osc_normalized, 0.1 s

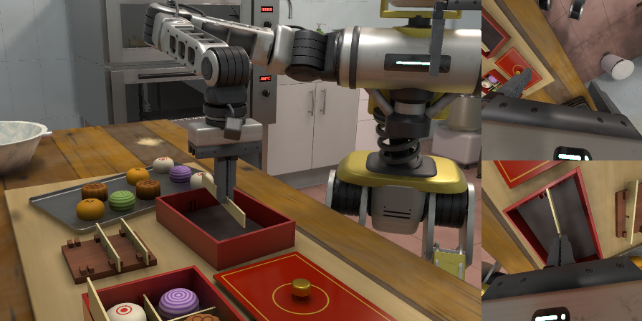R 392 -291 90, 0 -1 -100, 63 -78 0, 2. L 398 69 312, 0 0 -100, 0 100 0, 110. Base. Camera 1115 -53 386, -92 -27 -30, -28 96 1

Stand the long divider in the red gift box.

[-0.002, 0.001, -0.002, 0.004, -0.001, -0.001, 1.00, 0.000, 0.000, 0.000, 0.000, 0.000, 0.000, -1.00, 0.000, 0.000, 0.000]
